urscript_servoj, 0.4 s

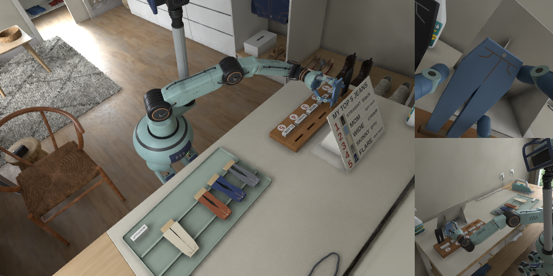R joints -65 69 43 73 -76 22, 508 607 125, 100 -9 -1, -9 -99 8, 81, tips 0 -51 147, 41 25 147, -39 23 147. Torso joints 189. Base. Camera 928 -404 1001, -56 37 -74, 67 72 -15
servoj([-1.1276, 1.2000, 0.7453, 1.2726, -1.3190, 0.3856])
rq_move(110)
set_thumb([0.000, -0.051, 0.147])
set_index([0.041, 0.025, 0.147])
set_middle([-0.039, 0.023, 0.147])
set_torso([0.189])
set_base([0.000, 0.000, 0.0000])

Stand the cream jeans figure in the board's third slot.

servoj([-1.1335, 1.1899, 0.7686, 1.2713, -1.3286, 0.3970])
rq_move(101)
set_thumb([0.000, -0.050, 0.147])
set_index([0.044, 0.026, 0.147])
set_middle([-0.045, 0.026, 0.147])
